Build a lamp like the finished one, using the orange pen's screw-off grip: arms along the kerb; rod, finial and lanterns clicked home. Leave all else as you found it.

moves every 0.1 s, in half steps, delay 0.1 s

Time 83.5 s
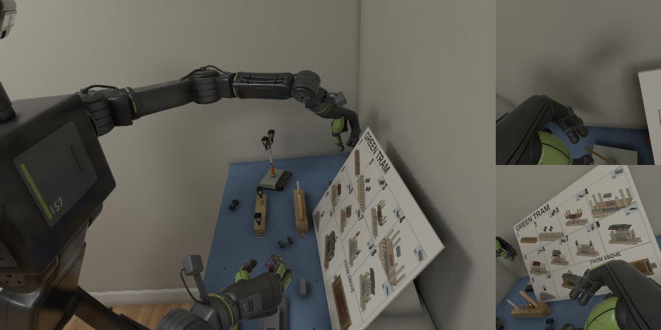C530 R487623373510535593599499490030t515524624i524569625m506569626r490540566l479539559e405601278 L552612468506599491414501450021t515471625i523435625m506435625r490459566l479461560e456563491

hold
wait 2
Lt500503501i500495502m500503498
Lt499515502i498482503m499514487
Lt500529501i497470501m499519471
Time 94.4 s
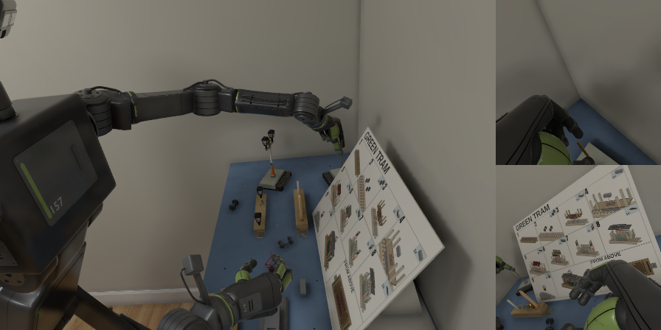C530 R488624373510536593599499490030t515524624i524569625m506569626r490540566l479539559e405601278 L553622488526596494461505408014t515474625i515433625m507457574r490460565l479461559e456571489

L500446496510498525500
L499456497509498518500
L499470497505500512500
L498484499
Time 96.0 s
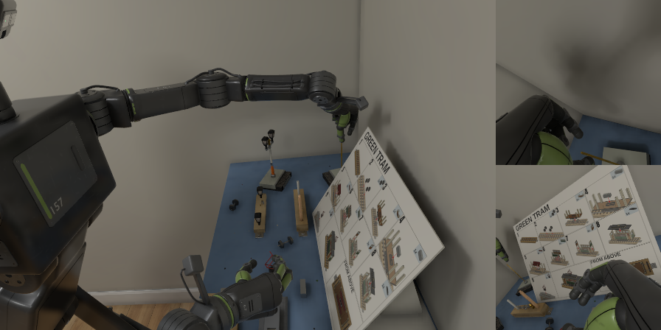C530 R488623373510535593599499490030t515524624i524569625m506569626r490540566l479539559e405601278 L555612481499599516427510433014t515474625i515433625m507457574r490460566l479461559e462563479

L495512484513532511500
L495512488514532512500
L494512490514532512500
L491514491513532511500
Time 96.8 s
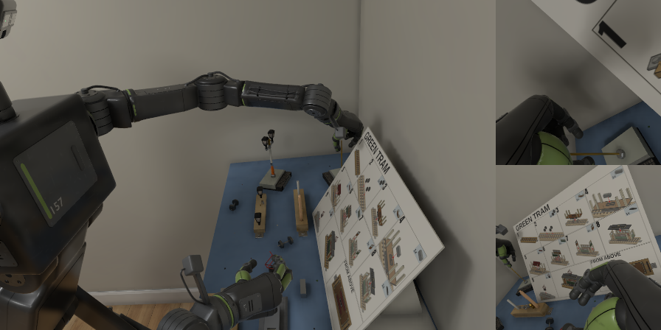C530 R487623373510535593599499490030t515524624i524569625m506569626r490540566l479539559e405601278 L553618477494592538402502478014t515474625i515433625m507457574r490460566l479461559e461565482

L487512494514534512500
L487512496513534513500
L486514497512532513500
L487514496513532511500
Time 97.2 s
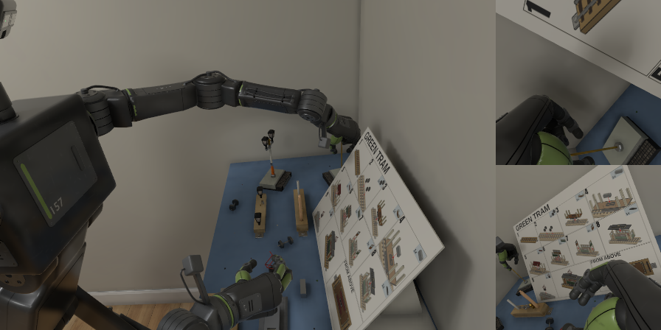C530 R487623373510535593599499490030t515524624i524569625m506569626r490540566l479539559e405601278 L551622477497587549400494504014t515474625i515433625m507457574r490460566l479461559e459565485

L486512497514532512500
L486512497513532513500
L483514498513532513500
L483514498513532511500
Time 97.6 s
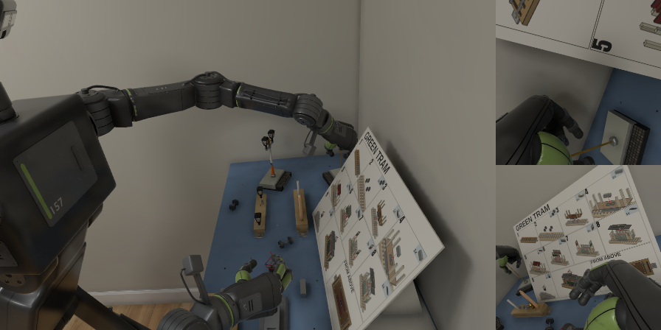C530 R487623373510535593599499490030t515524624i524569625m506569626r490540566l479539559e405601278 L548625476502581558405483527014t515474625i515433625m507457574r490460566l479461559e457566488

L482514500513532511500
L483516498513532513500
L480518499513532513500
L479518496512532513500e494496508
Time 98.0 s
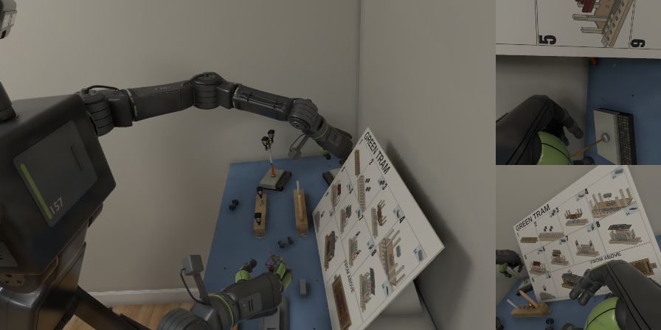C530 R487623373510536593599499490030t515524624i524569625m506569626r490540566l479539559e405601278 L545629477510575565417471547014t515474625i515433625m507457574r490460566l479461559e455566490

L479516496513530511500
L482514496511526510500
L484516496507520508500
L491510496504512504500
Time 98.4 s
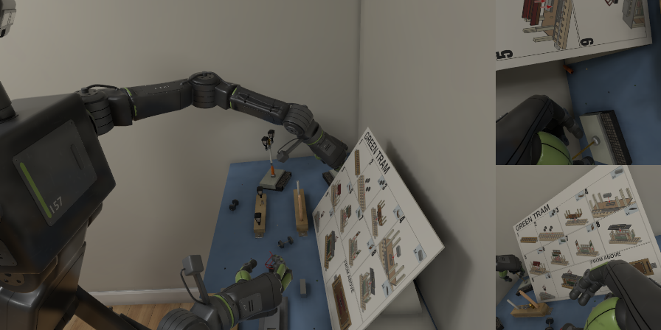C530 R487624373510536593599499490030t515524624i524569625m506569626r490540566l479539559e405601278 L542633476519571568431460561014t515474625i515433625m507457574r490460566l479461559e454566493

L495504497
L496498498500502500500
hold
hold
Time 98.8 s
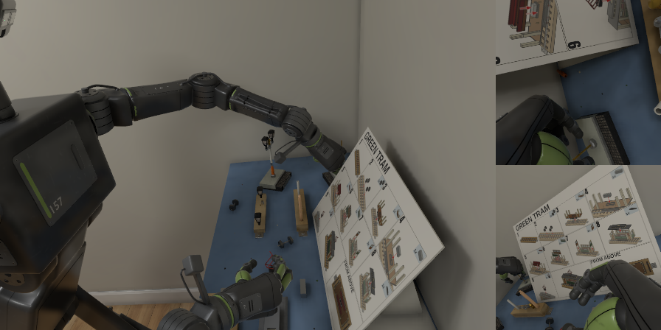C530 R487624373510535593599499490030t515524624i524569625m506569626r490540566l479539559e405601278 L541634476521570568435458563014t515474625i515433625m507457574r490460566l479461559e453566493

hold
Li505488501
Li505482502
Li505482501
Li503482499
Li503482498
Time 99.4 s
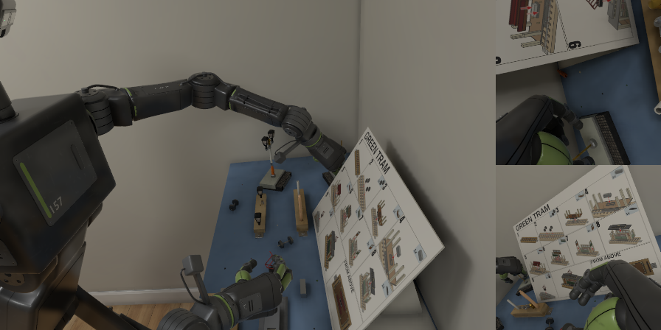C530 R487623373510535593599499490030t515524624i524569625m506569626r490540566l479539559e405601278 L541634476521570568435458563022t515474625i520416627m507457574r490460566l479461559e453566493

Li502483497
Li502483495
Li502485494
Li502485494
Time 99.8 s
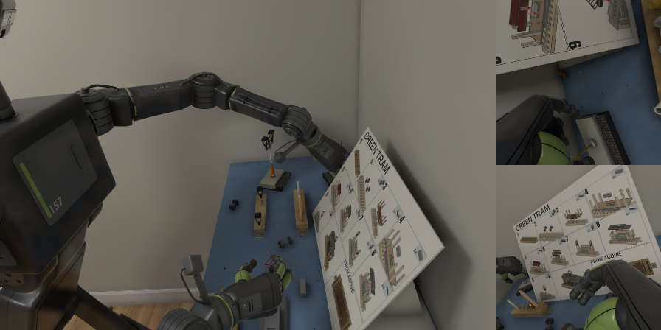C530 R487623373510535593599499490030t515524624i524569625m506569626r490540566l479539559e405601278 L541634476521570568434458563033t515474625i523395624m507457574r490460566l479461559e453566493

Li501486493
Li501488493
hold
Li501493496
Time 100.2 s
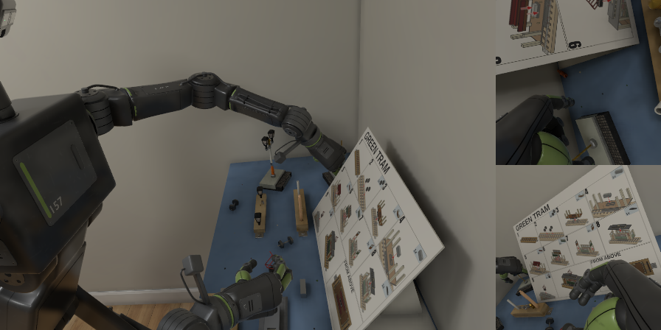C530 R487623373510536593599499490030t515524624i524569625m506569626r490540566l479539559e405601278 L541634476521570568435458563042t515474625i525377616m507457574r490460566l479461559e453566493

L499498497497496501500i501494495
L499500493493490501500i500494495
L501504489486484502500i501492493
L502506487479480501500i501490491
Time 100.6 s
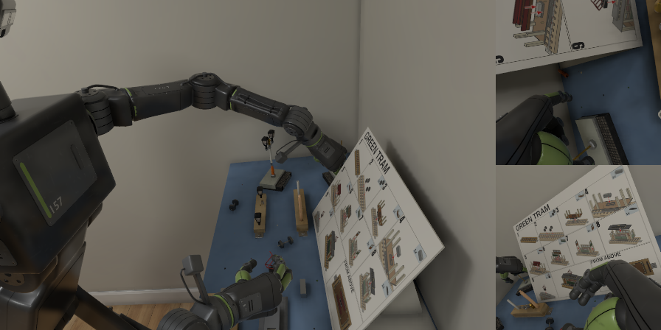C530 R487623373510536593599499490030t515524624i524569625m506569626r490540566l479539559e405601278 L541634475518572567433459562045t515473625i526371611m507457574r490460566l479461559e454567492

L502508487477478502500i501491491
L501508485474476503500i501492491
L502508483474474503500i500495494
L504508484474474503500
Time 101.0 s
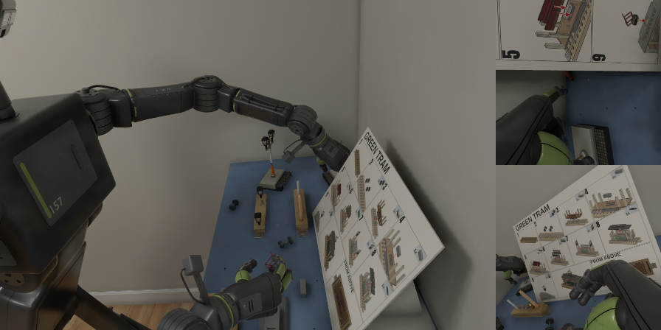C530 R488623373510536593599499490030t515524624i524569625m506569626r490540566l479539559e405601278 L542637472506583555423468556050t515473625i527360600m507457574r490460566l479461559e455569490

L504508484474474503500
L503508481474474503500
L503508481475474501500
L502508483475474501500
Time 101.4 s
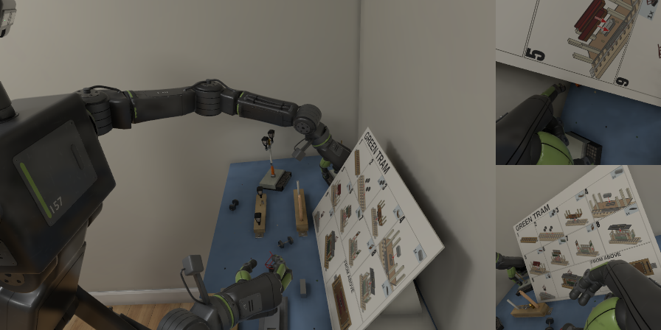C530 R487623373510536593599499490030t515524624i524569625m506569626r490540566l479539559e405601278 L542640467494593537414476545052t515473625i527357597m507457574r490460566l479461559e456571488

L503508481474474503500
L503508481474474503500
L503508481474474503500
L504508482474474503500
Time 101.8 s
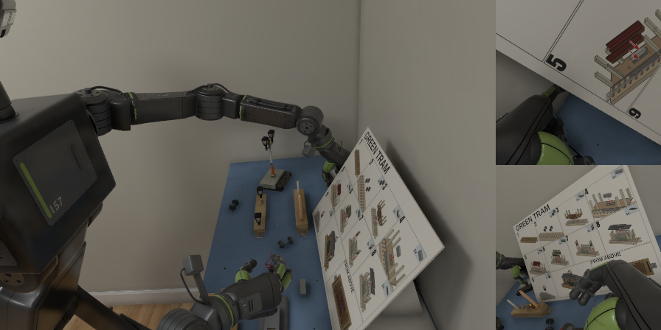C530 R487623373510536593599499490030t515524624i524569625m506569626r490540566l479539559e405601278 L543643463487598516406482531052t515473625i527357597m507457574r490460566l479461559e457574486

L505508480474474503500e504508488
L504506479477474502500
L504504482477476502500
L503504486479480501500
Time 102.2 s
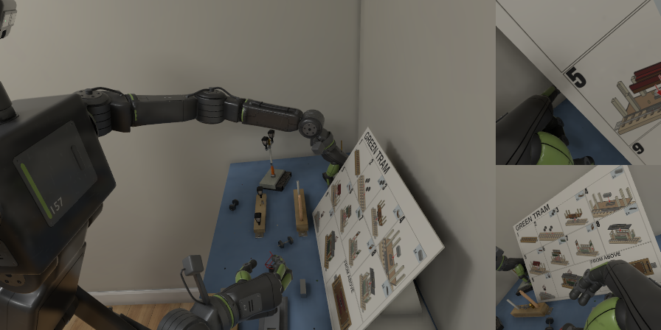C530 R487624373510536593599500490030t515524624i524569625m506569626r490540566l479539559e405601278 L545645458484598494402485514052t515473625i527357597m507457574r490460566l479461559e457576484

L506504487487486500500
L508506488493492501500
L511506487
L510506489
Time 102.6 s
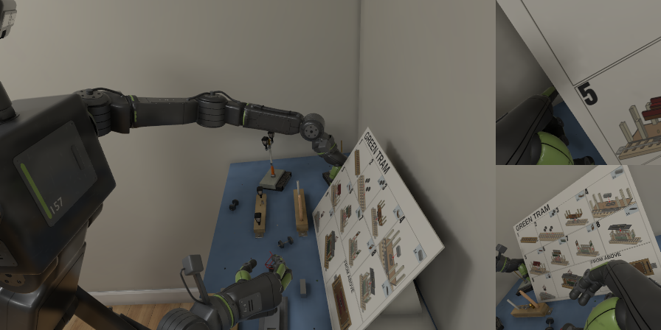C530 R487623373510536593599499490030t515524624i524569625m506569626r490540566l479539559e405601278 L547647454484597481401485505052t515473625i527357597m507457574r490460566l479461559e458579482

L505502494
Li502497497
Li502495494
Li503493492
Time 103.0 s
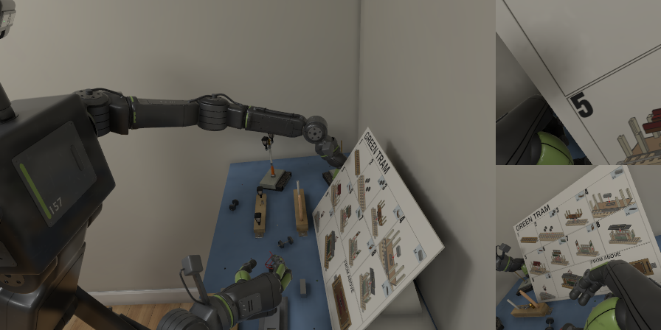C530 R487623373510535593599499490030t515524624i524569625m506569626r490540566l479539559e405601278 L548648453484597481401485505050t515473625i526359600m507457574r490460566l479461559e459580479

Li500502503
Li498505506
hold
hold
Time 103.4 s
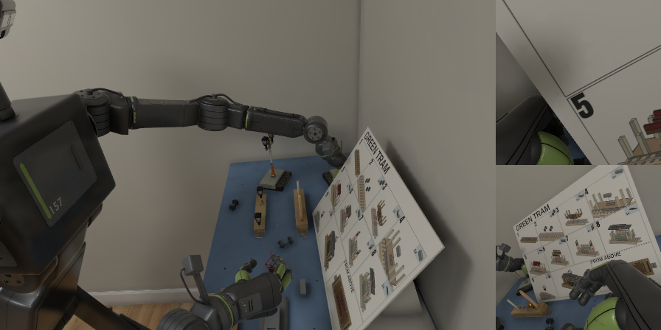C530 R488624373510535593599499490030t515524624i524569625m506569626r490540566l479539559e405601278 L548648453484597481401485505049t515473625i526362603m507457574r490460566l479461559e459580479

L496496500
hold
hold
hold
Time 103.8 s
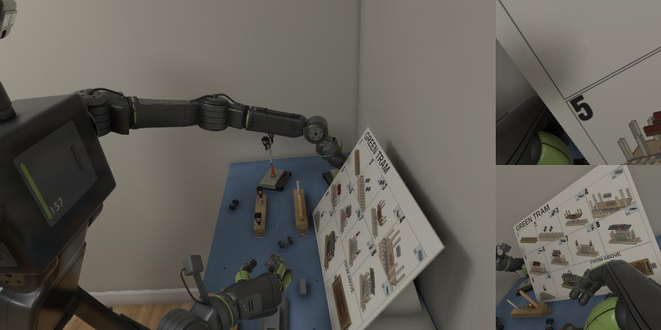C530 R487623373510535593599499490030t515524624i524569625m506569626r490540566l479539559e405601278 L548648453484597481401485505048t515473625i525364605m507457574r490460566l479461559e459579479

hold
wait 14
Li500504504
Li499512510
hold
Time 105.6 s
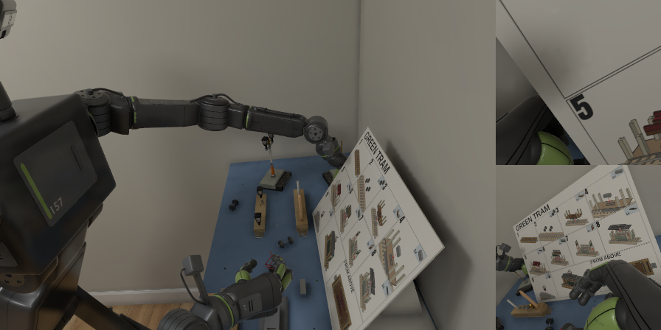C530 R487623373510535593599499490030t515524624i524569625m506569626r490540566l479539559e405601278 L548648453484597481401485505047t515473625i525366608m507457574r490460566l479461559e459579479

Li499509506
hold
hold
hold
hold
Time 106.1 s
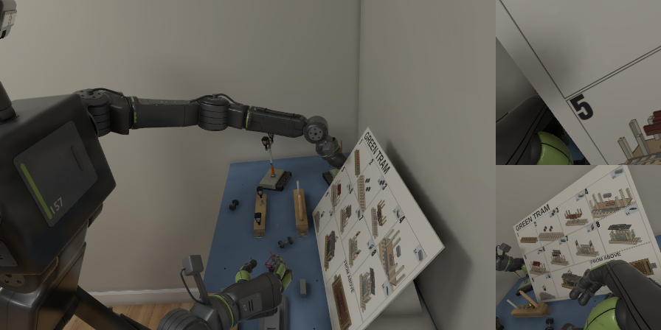C530 R487623373510535593599499490030t515524624i524569625m506569626r490540566l479539559e405601278 L548648453484597481401485505041t515474625i524378616m507457574r490460566l479461559e459579479

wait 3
L497500496
L497504492
L498504495
L498504499
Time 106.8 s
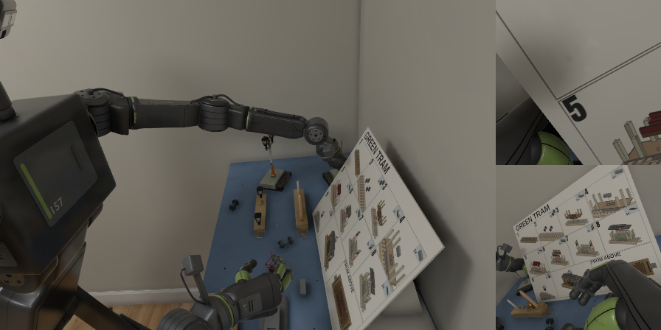C530 R487623373510535593599499490030t515524624i524569625m506569626r490540566l479539559e405601278 L548649452484597481401485505041t515474625i524378616m507457574r490460566l479461559e459580478

L496504500
L496504498
L497502501
L496502498
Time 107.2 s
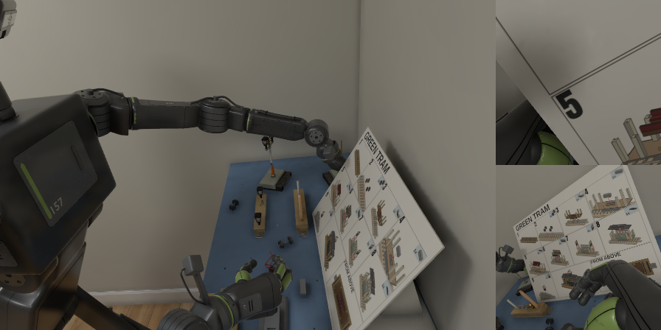C530 R487623373510535593599499490030t515524624i524569625m506569626r490540566l479539559e405601278 L549650452484597481401485505041t515474625i523378616m507457574r490460566l479461559e460581477

L496502498
hold
Li499504503
Li499507504
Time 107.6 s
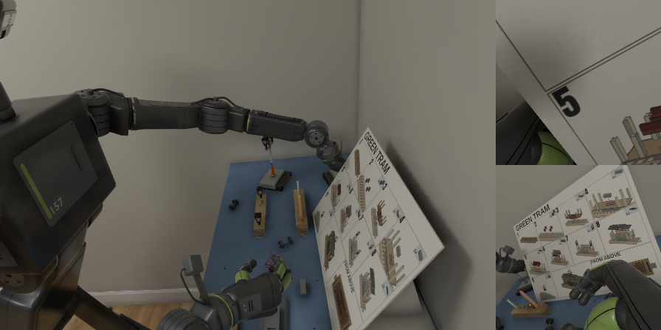C530 R487623373510535593599499490030t515524624i524569625m506569626r490540566l479539559e405601278 L549651452484597481401485505041t515474625i523377615m507457574r490460566l479461559e460581477

Li498507504
Li499504502
hold
L496502500i500501501
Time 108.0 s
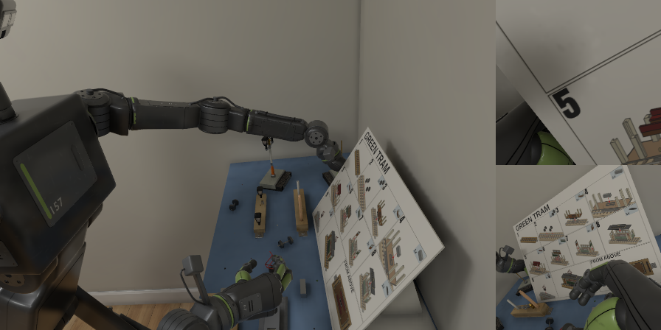C530 R487624373510535593599499490030t515524624i524569625m506569626r490540566l479539559e405601278 L549651452485597481401485505040t515474625i522380618m507457574r490460566l479461559e460581477

Li500500501
L494502499i500498499
Li501496498
Li501495497
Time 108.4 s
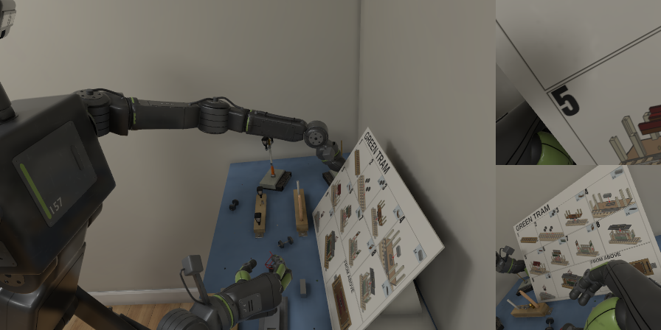C530 R487623373510535593599499490030t515524624i524569625m506569626r490540566l479539559e405601278 L549651452485597481401486505041t515474625i523379617m507457574r490460566l479461559e460581477

Li501494496
Li500494495
L492498503i500494496
L487496504i499496497
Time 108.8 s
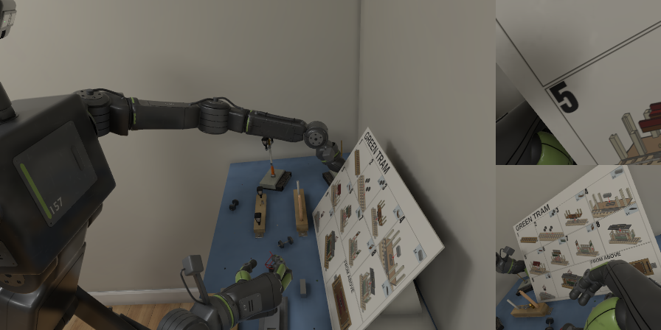C530 R487624373510535593599499490030t515524624i524569625m506569626r490540566l479539559e405601278 L548651452485597481401485505044t515474625i523373613m507457574r490460566l479461559e459581477

L485498508
L484496510
L484496510
L485496508
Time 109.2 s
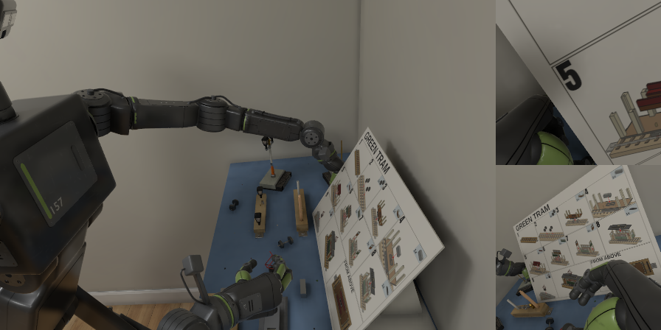C530 R487623373510535593599499490030t515524624i524569625m506569626r490540566l479539559e405601278 L546651454484597481401485505045t515473625i523369610m507457574r490460566l479461559e457581481

L484496505
L485498508
L485498508
L485496508
